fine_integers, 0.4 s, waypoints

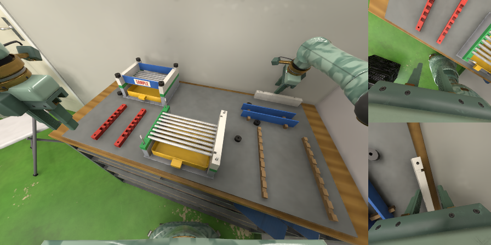R 715 -475 93, 34 -12 -93, 88 -32 36, 40. L 375 300 220, 1 0 -100, -2 -100 0, 36. Base. Head 0 50. Camera 183 0 456, 64 0 -77, 0 -100 0
71489,-47471,9339,23140,16304,3043,4050,37480,30034,21965,31405,-263,98,3590,0,0,0,-14,8740

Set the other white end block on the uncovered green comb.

71496,-47348,4187,23117,16285,3061,4050,37474,30039,21959,31400,-259,95,3591,8,-14,5,-16,8742
